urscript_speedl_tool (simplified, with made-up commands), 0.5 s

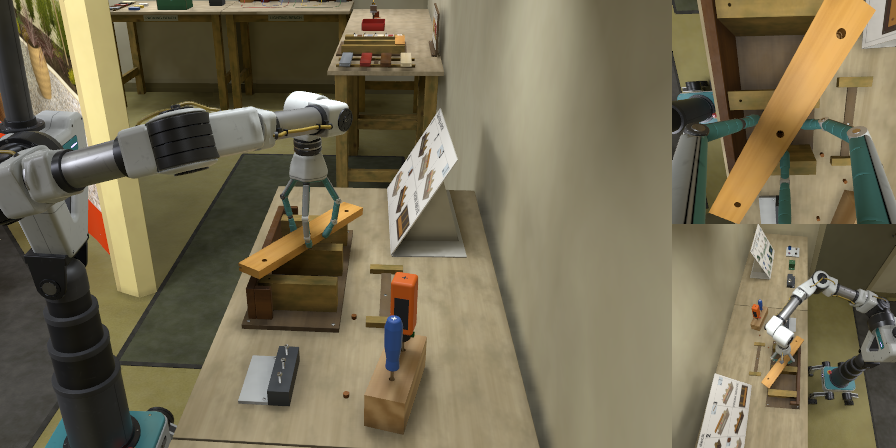R -68 681 1281, 0 100 -1, 80 -1 -59, 63, tips 0 -47 199, 28 18 199, -28 18 199. Base. Camera 815, -1 45 89, 100 2 0

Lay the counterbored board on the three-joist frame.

speedl(in_tool([-0.002, -0.026, -0.006, 0.00, -0.01, 0.73]), a=5)
rq_move(185)
set_thumb([0.000, 0.000, 0.000])
set_index([0.000, 0.000, 0.000])
set_middle([0.000, 0.000, 0.000])
set_base([0.000, 0.000, 0.000])
